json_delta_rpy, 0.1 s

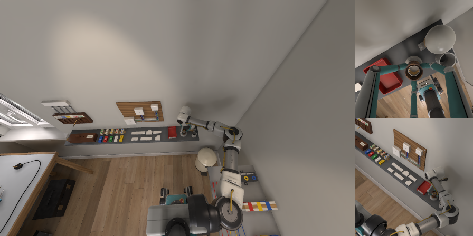R 637 -96 57, 0 0 -100, -86 -52 0, 40, tips 0 -26 198, 22 14 199, -24 14 199. Base. Camera 65 -11 1060, 59 -2 -81, -5 -100 0

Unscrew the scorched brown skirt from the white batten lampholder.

{"arm": {"grip": 0.14}}
